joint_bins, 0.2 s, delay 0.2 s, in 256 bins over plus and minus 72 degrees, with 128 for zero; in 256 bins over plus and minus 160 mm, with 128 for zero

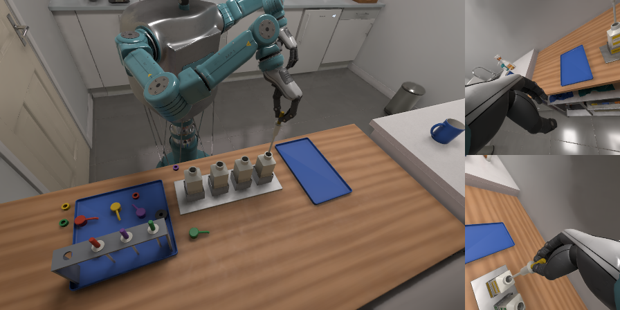R joints 96 28 -61 95 52 -105 62, 576 -152 320, 3 -2 -100, 98 -18 4, 2, tips 16 37 124, 24 55 126, 7 54 125. L joints 143 66 -114 140 80 -77 73, 401 238 278, 0 0 -100, -100 1 0, 46, tips 15 -16 124, 23 -77 125, 6 -77 126. Torso joints 309. Base. Camera 719 -676 710, -32 59 -75, 82 57 10

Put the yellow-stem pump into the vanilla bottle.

121 130 126 132 123 132 131 0 128 128 128 128 128 128 128 128 128 128 128 128 128 128 128 128 120 128 128 128 128 128 128 128 128 128 128 128 128 128
